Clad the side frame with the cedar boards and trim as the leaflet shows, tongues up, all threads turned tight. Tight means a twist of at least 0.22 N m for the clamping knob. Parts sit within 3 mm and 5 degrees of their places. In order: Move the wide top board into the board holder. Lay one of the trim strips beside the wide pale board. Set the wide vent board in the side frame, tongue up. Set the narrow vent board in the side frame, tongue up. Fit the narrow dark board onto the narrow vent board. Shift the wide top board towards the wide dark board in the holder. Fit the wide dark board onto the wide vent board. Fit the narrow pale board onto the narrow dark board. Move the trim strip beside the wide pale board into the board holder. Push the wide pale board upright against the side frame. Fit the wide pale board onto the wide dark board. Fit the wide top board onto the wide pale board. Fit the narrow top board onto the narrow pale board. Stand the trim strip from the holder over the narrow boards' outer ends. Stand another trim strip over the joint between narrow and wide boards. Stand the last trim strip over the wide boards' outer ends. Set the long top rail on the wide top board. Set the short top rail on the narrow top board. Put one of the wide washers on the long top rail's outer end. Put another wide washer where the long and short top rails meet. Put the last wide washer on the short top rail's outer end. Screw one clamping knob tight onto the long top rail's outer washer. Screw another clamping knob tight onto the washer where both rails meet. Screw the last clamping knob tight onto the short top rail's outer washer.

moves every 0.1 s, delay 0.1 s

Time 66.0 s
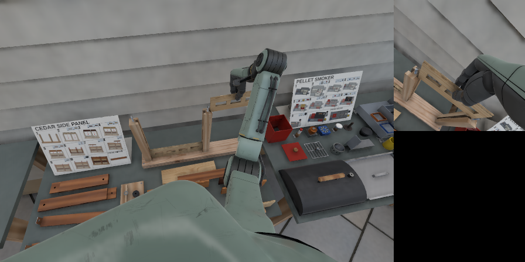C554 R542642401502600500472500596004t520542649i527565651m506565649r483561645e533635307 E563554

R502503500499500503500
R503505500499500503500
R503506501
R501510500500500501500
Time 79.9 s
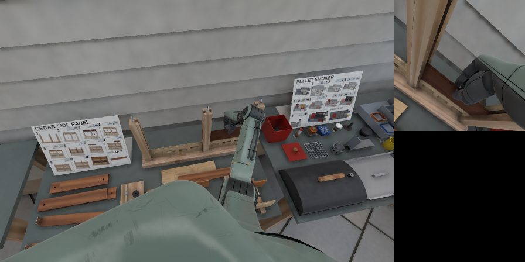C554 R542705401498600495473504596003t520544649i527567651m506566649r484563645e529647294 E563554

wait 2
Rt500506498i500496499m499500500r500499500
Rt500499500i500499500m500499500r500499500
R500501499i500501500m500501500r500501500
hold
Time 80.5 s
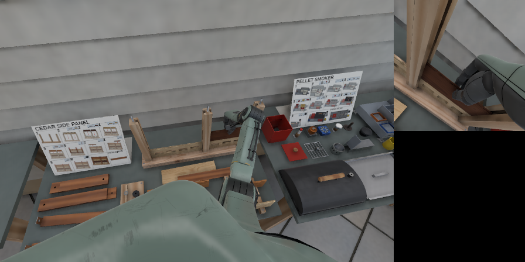C554 R543705401498600496473504596005t520543649i527567651m505566649r484563645e529647295 E563554

Rt500500499i500501500m500502500r500502500
R500500500t500499500i500501500m500502500r500502500
Rt500495500i500505499m500505500r500505500
Rt500493500i500510499m500509501r500509500
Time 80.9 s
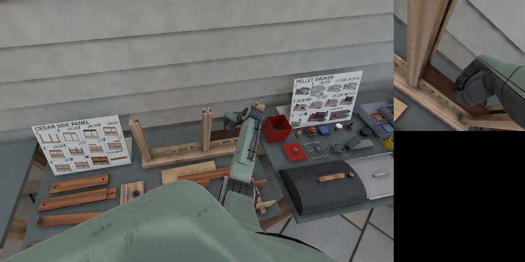C554 R542705401498600495473504596008t520541649i527569651m505568649r484565645e529647294 E563554

Ri500508499r500510500
Ri500504500r500508500
R500496500m500501500
R500485500t500501500
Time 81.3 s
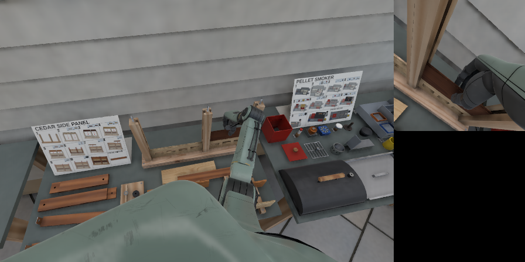C554 R542705401498600495473504596023t520535649i527577650m505577650r484576645e529647294 E563554

R499474497
R494468487
R488471474500501500500
R482486462501501501500
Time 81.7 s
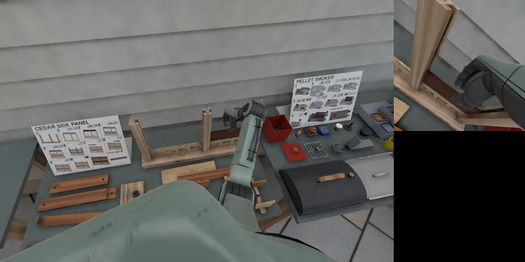C554 R540692395498600496473503596022t520536649i527577650m505576650r484577645e527650289 E563554

R478500455501501501500
R474509454
R471512456500501500500
R467514459
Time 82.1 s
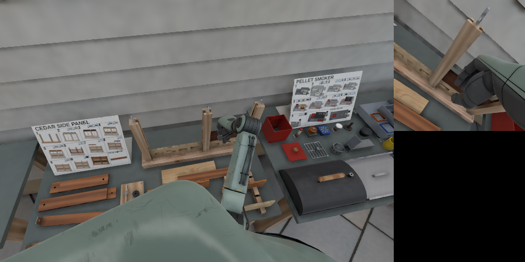C554 R529694376498600499475501597022t520536649i527577650m505576650r484577645e519661270 E563554

R464514462500501500500
R462514465500501500500
R461514467
R460514468500500500500
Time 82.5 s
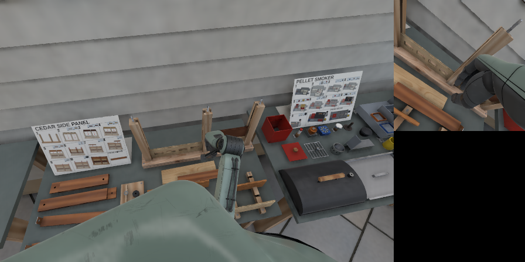C554 R514700363499600499476500597022t520536649i527577650m505576650r484577645e514665255 E563554

R459514468500501500500
R459514468
R459514469500500500500
R460516469500500500500
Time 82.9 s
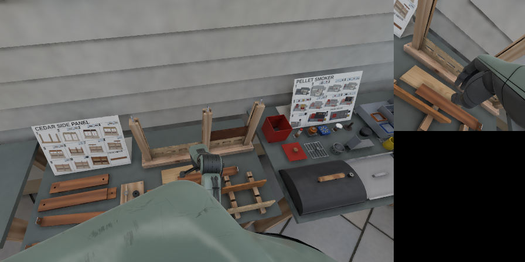C554 R496706349499600500478500597022t520536649i527577650m505576650r484577645e510667238 E563554

R461519470500501500500
R464524472
R470527477500500500500
R483527487
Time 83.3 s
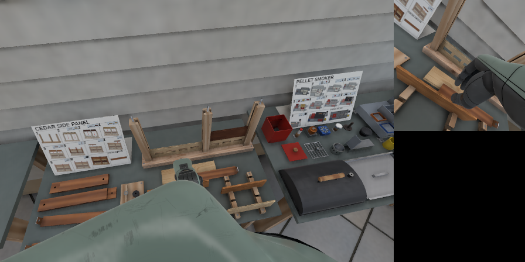C554 R478716335501600500479500598022t520536649i527577650m505576650r484577645e514666225 E563554

R494523496
R500513500
hold
hold
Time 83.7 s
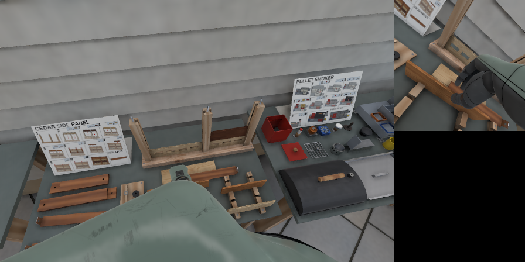C554 R477723334500600500479500598022t520536649i527577650m505576650r484577645e514666224 E563554

hold
R500510500t500504500i500497500m500497500r500498500
R499521500t500506500i500494500m500495500r500495500
R499524500t500506500i500494500m500495500
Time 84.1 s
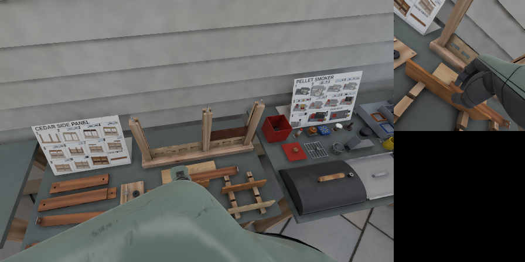C554 R477727334500600500478501598016t520539649i527574650m505574650r484575645e514666224 E563554

R500521500t500506500i500494500m500494500r500495500
R501513500t500505500i500494500m500495500r500495500
R501504500500500501500t500505500i500494500m500494500r500495500
R500500500t500501499i500498499m500497499r500495500
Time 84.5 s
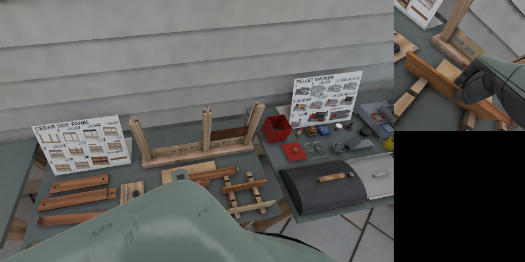C554 R477733334500600500478500598005t520544650i527568651m505568651r484569645e514666224 E563554

R500500499500500500500t500506498i500497498m500499499r500493500
Rt501510497i500495498m500499499
Rt501513496i500494498m500498499r500498499
R500500500500500501500r501497499
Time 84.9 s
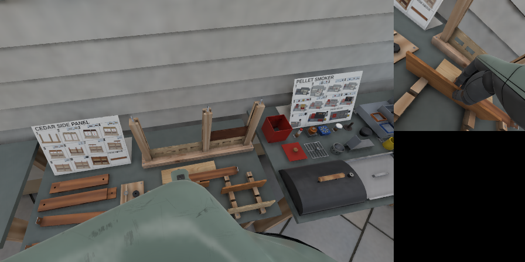C554 R477733334500600500478500598004t520544649i528567650m505567650r483565646e514666224 E563554

hold
Ri499494498r501497499
hold
R500498500
R500491500
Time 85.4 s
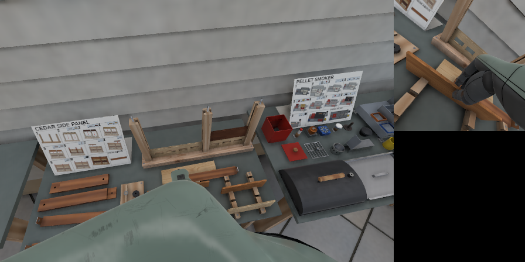C554 R477733334499600500478500598004t520545649i527567650m505567650r484565646e514666224 E563554

R500482500
R502473494500500500500
R504469486500499500500
R507481476500497500500
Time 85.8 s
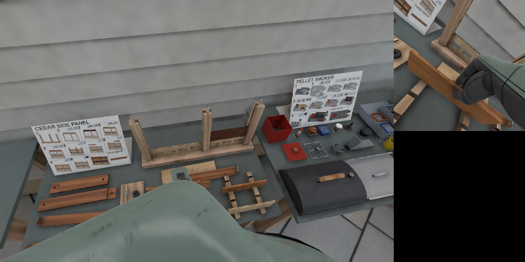C554 R478724332499600500478500597003t520545649i527568650m505567650r484564646e515666222 E563554

R508497469500496500500
R506508477
R503513491499499500500
R501510499
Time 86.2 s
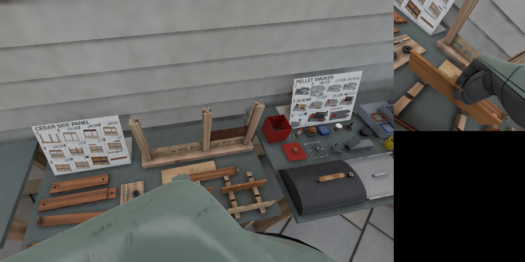C554 R480724322499600500474500596003t520545649i527568650m505567650r484564646e517663212 E563554

hold
hold
R500500499
hold
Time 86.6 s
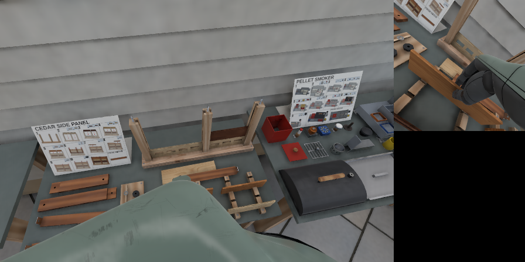C554 R480725322499600499474500596003t520545649i527568650m505567650r484564646e517663212 E563554

R500504500500499500500
R500507501500498501500
R500507501500498501500
R500507500
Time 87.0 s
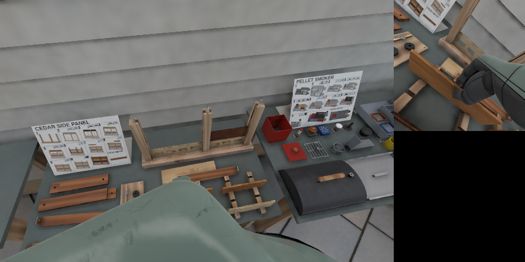C554 R480727322498600499472500596003t520545649i527568650m505567650r484564646e517663212 E563554

R500508499
R500509499
R500510500
R500510500
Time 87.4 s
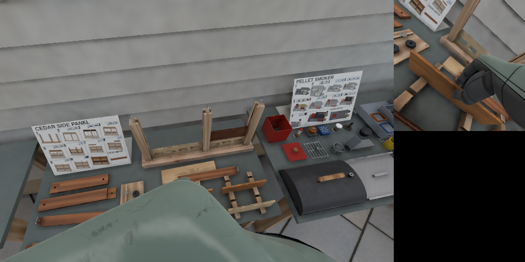C554 R480731322498600499471500596003t520545649i527568650m505567650r484564646e517664212 E563554

R500506500
Rt500510497
hold
R501500500
hold
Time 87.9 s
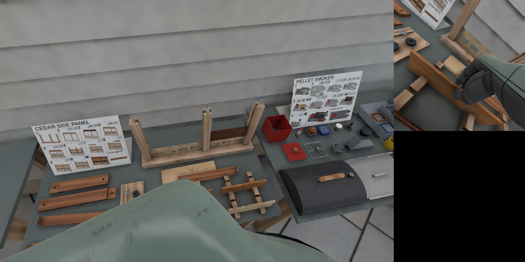C554 R480733322498600499471500596003t520545649i527568650m505567650r484564646e517664213 E563554

R500500500t500508497i500495498m500499499
Rt500503500i500498500m500499500r500499500
R500499500t500499500i500501500m500501500r500501500
hold
Ri500501500m500501500r500502500
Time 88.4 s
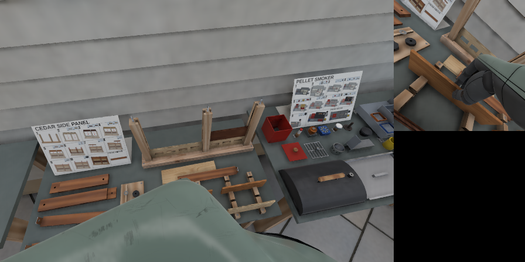C554 R480733322498600499471500596006t520543649i527569651m505568650r484565646e516664213 E563554

Rt500499500i500501500m500502500
Rt500497500i500503500m500504500r500503500
Rt500493500i500506500m500507500r500508500
Rt500493499i500506499m500507500r500509499
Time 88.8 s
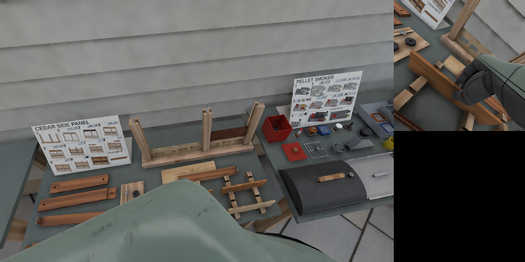C554 R480733322498600499471500596009t520542649i527571651m505570650r484567646e516664213 E563554

R500492500r500509500
R500480499r500505500
R501470493
R503464484500501499500
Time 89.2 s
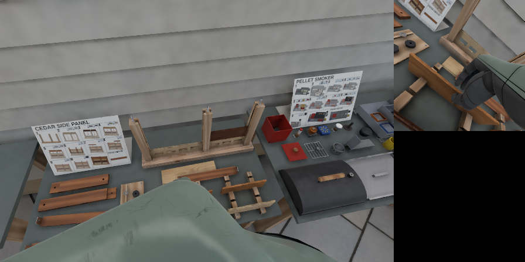C554 R480729322498600499471500596022t520536648i527577650m505576650r484577645e517663212 E563554

R506469471500502499500
R509481459500503499500
R510494453500504499500
R509504454500504499500
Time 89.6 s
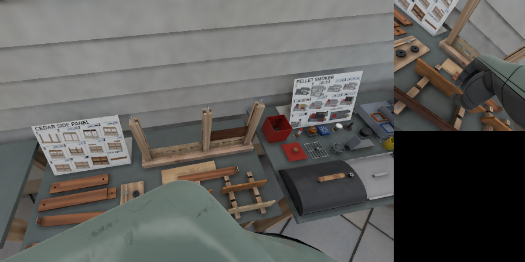C554 R483716307500600500475500597022t520535648i527577650m505577650r484577645e525657195 E563554

R506514467
R503520485
R501516496
hold
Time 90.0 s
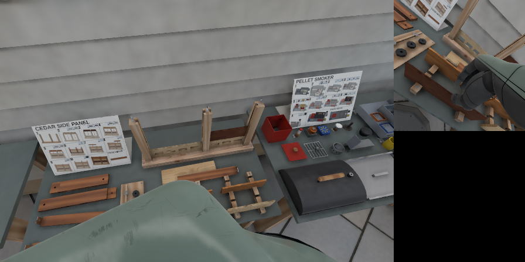C554 R485722296500600500478500597022t520535648i527577650m505577650r484577645e530653189 E563554

hold
hold
R500500500
hold
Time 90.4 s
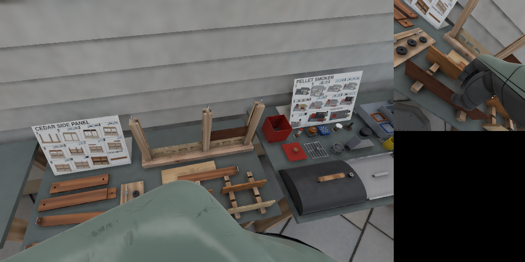C554 R486722296500600500478500597022t520535648i527577650m505577650r484577645e530653189 E563554

hold
R499511500i500499500m500498500r500498500
R499522500t499504500i500496500m500495500r500495500
R499524500m500495500r500495500
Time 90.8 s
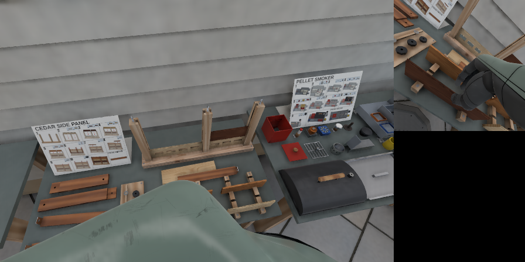C554 R485726296500600500478500597021t520535648i527576650m505576650r484576645e530653190 E563554

R499521500i500496500m500495500r500495500
R499512500t500503500i500496500m500495500r500495500
R500504500500500501500i500496500m500495500r500495500
Rt500503501i500496500m500495500r500495500
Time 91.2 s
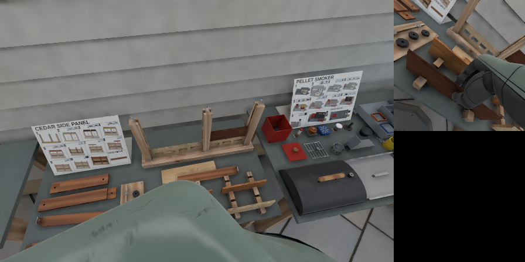C554 R485733296500600500478500597012t519539648i527572650m505570650r484571646e530654191 E563554

R500500500t500503501i500496500m500495500r500495500
Rt500504500i500496500m500495500r500495500
Rt500500499i500495500m500500499
Rt500500499i500495500
